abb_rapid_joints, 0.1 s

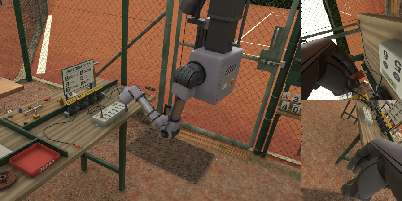R joints 24 66 71 99 -107 -84, 398 -597 164, -4 1 -100, 21 98 1, 33, tips 15 23 124, 23 71 125, 5 70 125, -11 40 66, -27 38 59. L joints 5 -1 119 45 -67 -111, 562 142 126, 90 -8 -42, 6 100 -5, 8, tips 14 -34 124, 21 -58 126, 5 -56 125, -12 -43 56, -28 -41 51. Torso joints 474. Base. Camera -516 1220 893, 54 -71 -46, -77 -63 7
T_ROB_R: MoveAbsJ [23.6,66.0,71.0,98.9,-107.1,-84.0], vmax, fine, tool0;
T_ROB_R: g_MoveTo 32.8;
T_ROB_R: Set_thumb [15.0,22.6,124.0];
T_ROB_R: Set_index [22.6,70.7,125.3];
T_ROB_R: Set_middle [5.0,70.1,125.3];
T_ROB_R: Set_ring [-11.3,40.1,65.8];
T_ROB_R: Set_little [-27.1,37.7,59.2];
T_ROB_L: MoveAbsJ [5.2,-1.2,118.9,45.1,-67.4,-111.3], vmax, fine, tool0;
T_ROB_L: g_MoveTo 7.9;
T_ROB_L: Set_thumb [14.3,-34.0,124.0];
T_ROB_L: Set_index [21.4,-57.6,125.8];
T_ROB_L: Set_middle [5.0,-56.1,125.1];
T_ROB_L: Set_ring [-11.8,-42.8,55.6];
T_ROB_L: Set_little [-27.8,-40.5,50.7];
Set_torso [474.3];
Set_base [0.0,0.0,0.0];

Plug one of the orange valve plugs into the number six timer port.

T_ROB_R: MoveAbsJ [23.5,66.0,71.1,99.0,-107.1,-83.9], vmax, fine, tool0;
T_ROB_R: g_MoveTo 32.7;
T_ROB_R: Set_thumb [15.1,22.6,123.9];
T_ROB_R: Set_index [22.5,70.8,125.2];
T_ROB_R: Set_ring [-11.6,40.2,65.3];
T_ROB_R: Set_little [-27.4,38.0,58.7];
T_ROB_L: MoveAbsJ [6.5,-1.7,115.8,48.3,-68.0,-118.7], vmax, fine, tool0;
T_ROB_L: g_MoveTo 0.0;
T_ROB_L: Set_thumb [16.3,-51.0,118.0];
T_ROB_L: Set_index [20.4,-46.1,121.7];
T_ROB_L: Set_middle [5.0,-47.2,121.0];
T_ROB_L: Set_ring [-11.7,-42.8,55.5];
T_ROB_L: Set_little [-27.5,-39.9,50.9];
